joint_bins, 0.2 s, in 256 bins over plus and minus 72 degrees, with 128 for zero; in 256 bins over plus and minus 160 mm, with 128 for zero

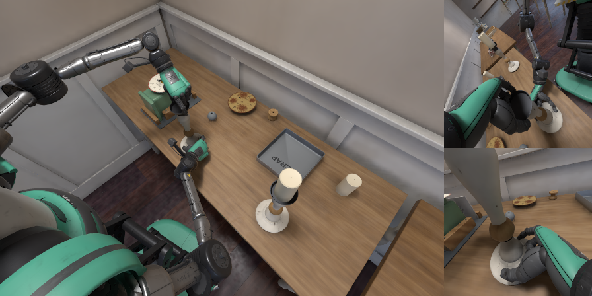R joints 27 19 -60 84 -16 -39 118, 517 51 26, 31 66 -69, 92 -40 2, 53, tips 25 3 124, 20 97 125, 6 45 63, -10 43 56, -22 41 51. L joints 88 26 -85 62 120 -82 -78, 525 63 255, 0 1 -100, 37 93 1, 40, tips 17 -10 124, 15 -84 125, 7 -45 63, -10 -43 56, -22 -42 51. Torso joints 329. Base. Camera 174 -375 794, 42 33 -84, 51 -86 -8

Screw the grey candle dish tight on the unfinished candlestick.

128 128 128 128 128 128 128 101 128 126 129 128 130 128 128 128 128 128 128 128 128 128 128 131 112 124 103 130 107 96 67 128 129 129 128 127 129 128 128 128 128 128 128 128 128 128 128 128 128 128
